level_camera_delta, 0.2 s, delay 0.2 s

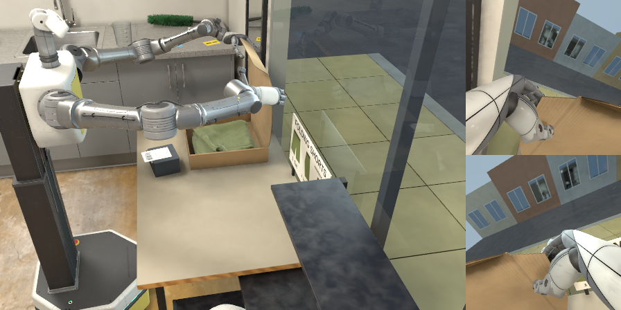R 144 795 1564, 11 53 84, 99 0 -13, 42, tips 14 22 134, 25 80 135, 6 80 135, -11 80 131. L 67 796 1982, 40 54 -74, -88 0 -48, 42, tips 14 -22 134, 25 -80 135, 7 -80 135, -11 -80 132. Base. Camera 1139, 0 57 82, 100 0 0

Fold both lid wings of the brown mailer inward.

R500500500500500500489t501505500i500495500m500493500r500494500 L500500500500500500490t501495500i500505500m500506500r500508500 B500500500
